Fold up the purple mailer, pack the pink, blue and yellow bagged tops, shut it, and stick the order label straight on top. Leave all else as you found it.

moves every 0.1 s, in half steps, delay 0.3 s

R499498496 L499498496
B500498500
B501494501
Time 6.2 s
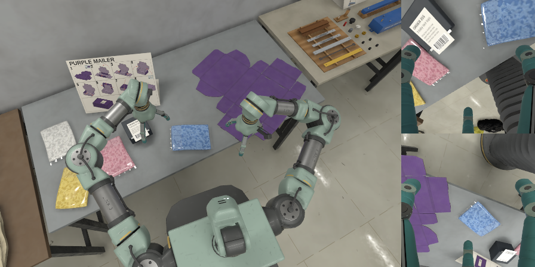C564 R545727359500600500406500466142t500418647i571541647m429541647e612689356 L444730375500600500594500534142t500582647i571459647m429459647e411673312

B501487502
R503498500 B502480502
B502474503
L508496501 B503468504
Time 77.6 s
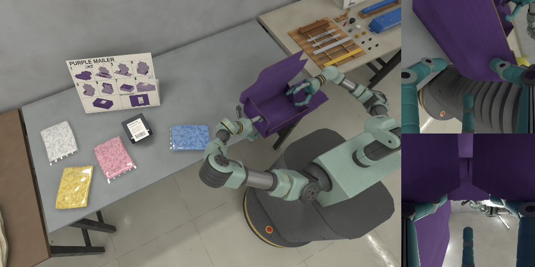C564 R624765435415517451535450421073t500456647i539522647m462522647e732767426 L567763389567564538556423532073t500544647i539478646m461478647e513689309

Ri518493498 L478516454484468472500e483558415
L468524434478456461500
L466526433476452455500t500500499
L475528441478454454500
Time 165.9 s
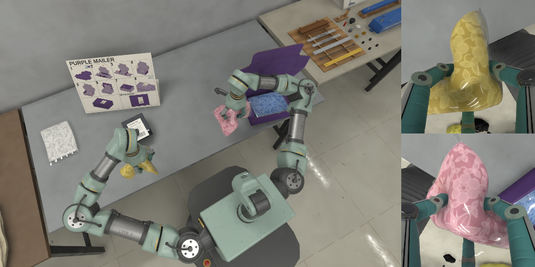C564 R538739394500600500585499552045t500460647i522513648m478514648e606702396 L438739334500600500586500552044t500539647i522487648m479487648e405703276

B498491496
B497490496
B497490495
B497489496
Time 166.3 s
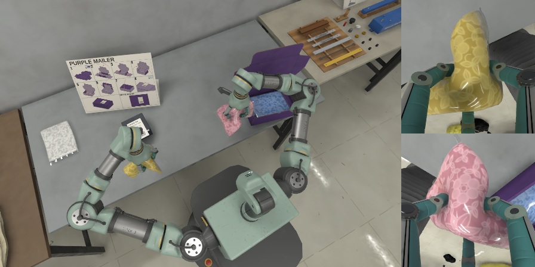C564 R543739395500600500586499551045t500460647i522513648m478514648e610702397 L442739335500600500586500551044t500539647i522487648m479487648e409703279

B498490496
B498490496
B498490496
B498491496
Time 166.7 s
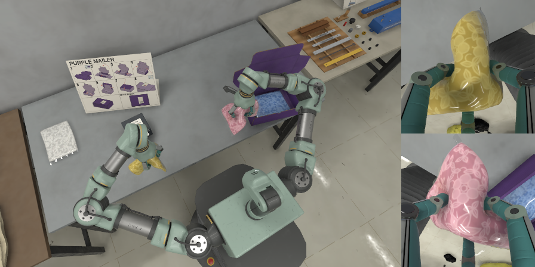C564 R549739396500600500587500550045t500460647i522513648m478514648e616702397 L447739338500600500587500550044t500539647i522487648m479487648e413703282

B498492496
B498493497
B498494498
B499495498
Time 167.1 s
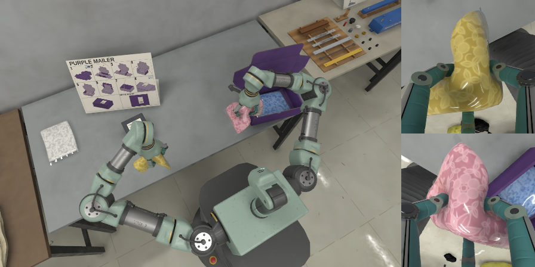C564 R554739398500600500587500549045t500460647i522513648m478514648e621702398 L452739340500600500587500549044t500539647i522487648m479487648e417703285

hold
B499498499
hold
hold
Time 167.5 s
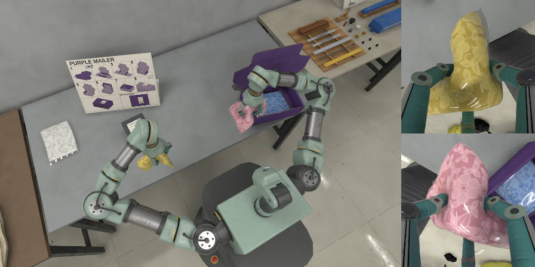C564 R557739398500600500588500548045t500460647i522513648m478514648e624702398 L455739342500600500588500548044t500539647i522487648m479487648e419703286

B501498500
B501496499
B501495498
B501494497
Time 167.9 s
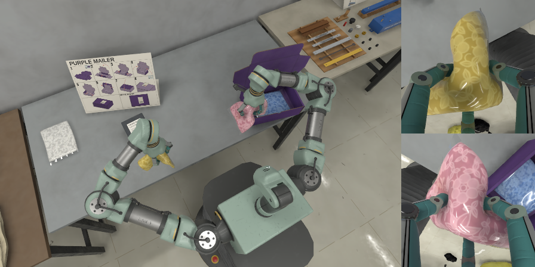C564 R558739398500600500588500548045t500460647i522513648m478514648e625702398 L455739342500600500588500548044t500539647i522487648m479487648e419703286

B501492497
B501491496
B501491496
B502491496
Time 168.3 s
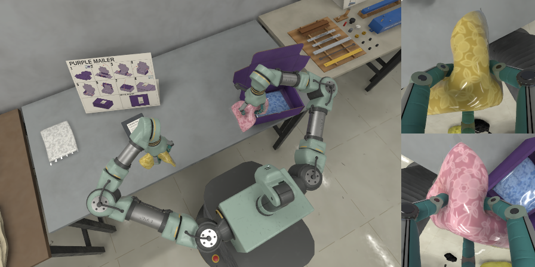C564 R560739400500600500588499548045t500460647i522513648m478514648e627702399 L457739344500600500588500548043t500539647i522487648m479487648e421703289

B502490496
B502489496
B502489496
B502489495
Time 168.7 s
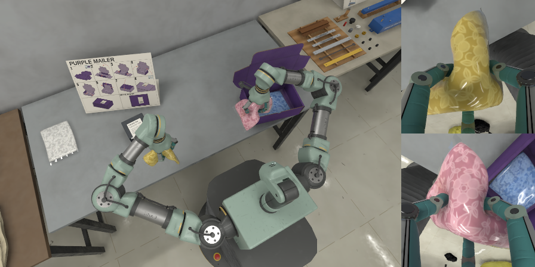C564 R565739402500600500588500547045t500460647i522513648m478514648e632702401 L461739347500600500589500547043t500539647i522487648m479487648e425703293

B501490495
B501490496
B501490496
B502490496
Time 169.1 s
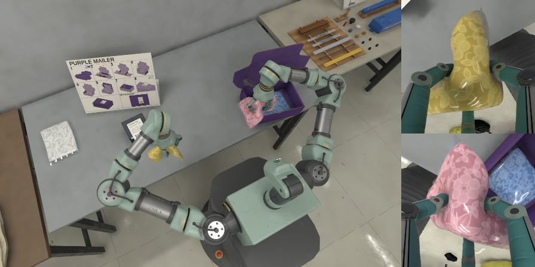C564 R570739405500600500589500546045t500460647i522513648m478514648e637702402 L466739352500600500589500545043t500539647i522487648m479488648e429703297

B501492496
B501493497
B501494497
B501494498
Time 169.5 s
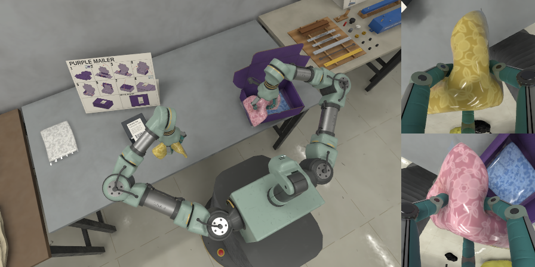C564 R575739407500600500590500545045t500460647i522513648m478514648e642702404 L470739355500600500590500544043t500539647i522487648m479488648e432703301

B501496499
B500497499
hold
hold
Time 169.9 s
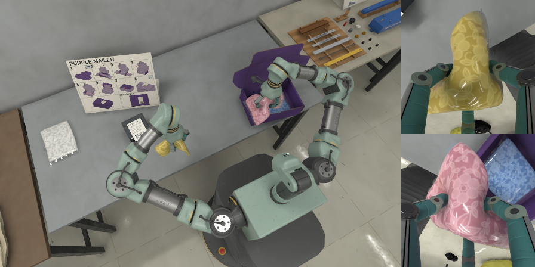C564 R578739409500600500590500544045t500460647i522513648m478514648e645702405 L472739357500600500590500544043t500539647i522487648m479488648e434703303

B501499500
B501497499
B501496498
B501495498
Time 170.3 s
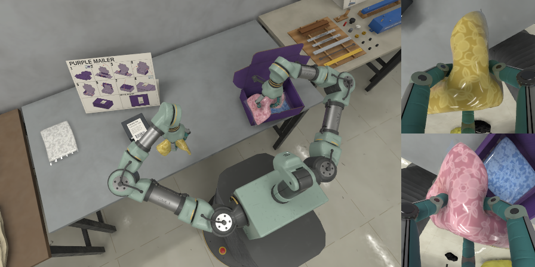C564 R579739409500600500590500544045t500460647i522513648m478514648e645702405 L473739358500600500590500543043t500539647i522487648m479488648e435703304

B501494498
B501493497
B501492496
B501491496
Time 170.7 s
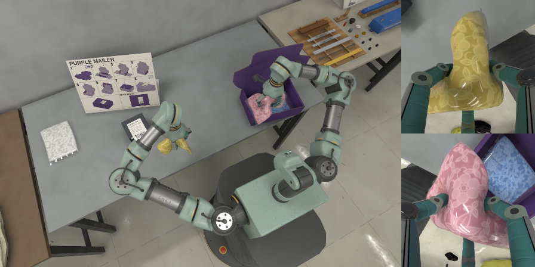C564 R580739410500600500590499543045t500460647i522513648m478514648e647702406 L475739359500600500590500543043t500539647i522487648m479488648e436703306

B501490496
B502489496
B502489496
B502489496
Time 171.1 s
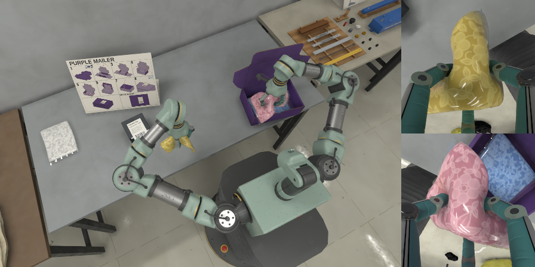C564 R585739412500600500591499542045t500460647i522513648m478514648e652702407 L478739362500600500591500542043t500539647i522487648m479488648e440703309

B501490495
B501490495
B501490496
B502490496
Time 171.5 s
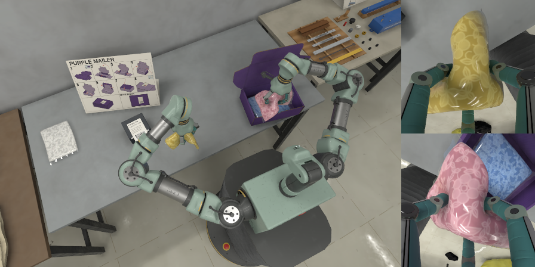C564 R590739414500600500591500541045t500460647i522513648m478514648e657702408 L483739366500600500591500541043t500539647i522487648m479488648e444703314

B502491496
B501491497
B501492497
B501493497
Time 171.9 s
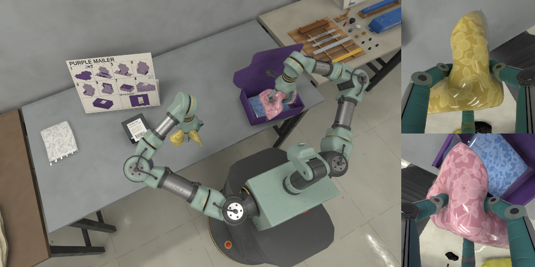C564 R595739416500600500592500540045t500460647i522513648m478514648e662702410 L488739369500600500592500540043t500539647i522487648m479488648e447703318

B501495498
B501496499
hold
B500499499
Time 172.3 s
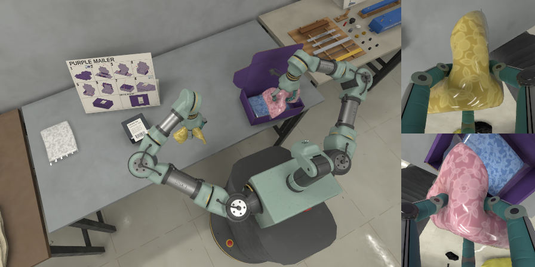C564 R599739418500600500592500539045t500460647i522513648m478514648e666702411 L491739372500600500592500539043t500539647i522487648m479488648e450703320

hold
B500498499
B500497499
B501496498
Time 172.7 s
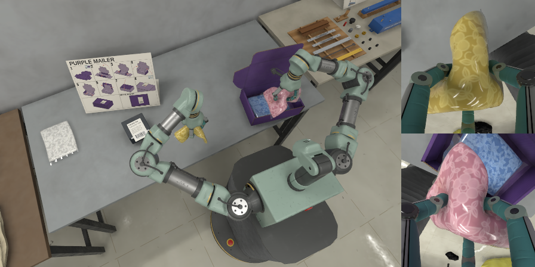C564 R600739418500600500592500539045t500460647i522513648m478514648e666702411 L492739373500600500592500539043t500539647i522487648m479488648e451703321

B501495498
B501494498
B501493497
B501492496
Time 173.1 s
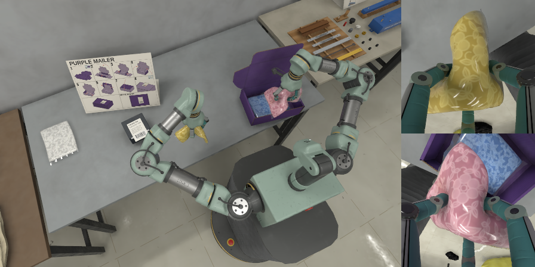C564 R602739419500600500592500539045t500460647i522513648m478514648e668702411 L494739374500600500592500538043t500539647i522487648m479488648e452703322

B501491496
B502490496
B502489496
B502489496
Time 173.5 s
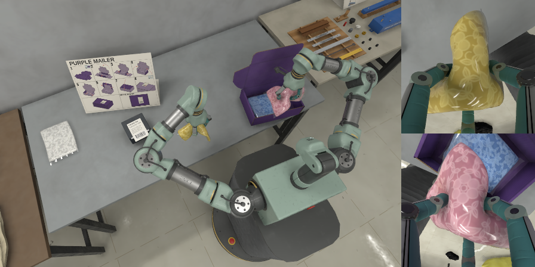C564 R605739420500600500593499538045t500460647i522513648m478514648e672702412 L497739376500600500593500538043t500539647i522487648m479488648e455703325

B501489496
B501490495
B501490495
B502490496
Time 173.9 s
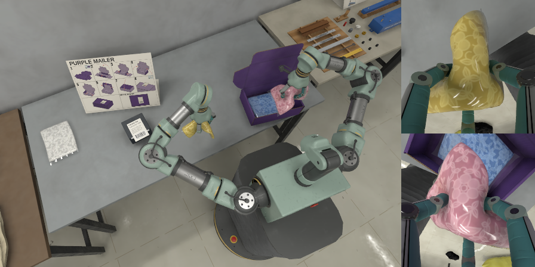C564 R611739423500600500593500537045t500460647i522513648m478514648e677702414 L502739380500600500593500536043t500539647i522487648m479488648e459703329

B502490497
B502491496
B501492496
B501492497
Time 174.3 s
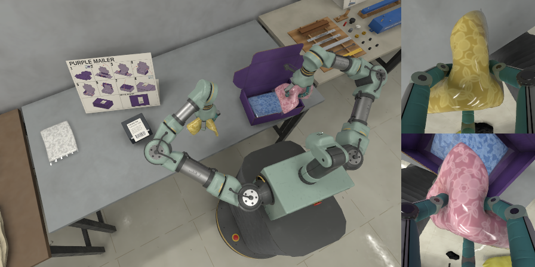C564 R616739424500600500593500535045t500460647i522513648m478514648e682702415 L506739383500600500594500535043t500539647i522487648m479488648e463703333

B501493498
B501495498
B500496498
hold
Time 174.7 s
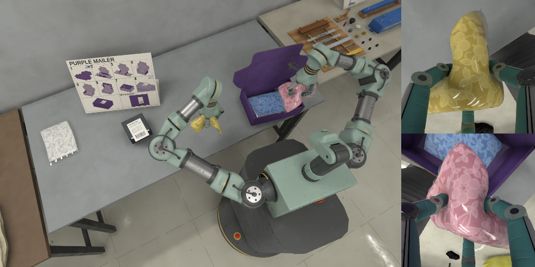C564 R620739426500600500594500535045t500460647i522513648m478514648e686702415 L510739385500600500594500534043t500539647i522487648m479488648e467703336

hold
B501499500
hold
B501497499
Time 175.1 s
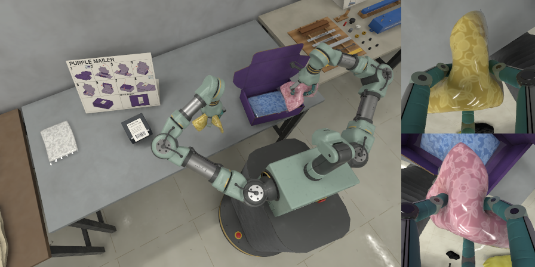C564 R622739427500600500594500534045t500460647i522513648m478514648e688702416 L512739387500600500594500534043t500539647i522487648m479488648e468703337

B500496498
B501494497
B501494497
B501493497
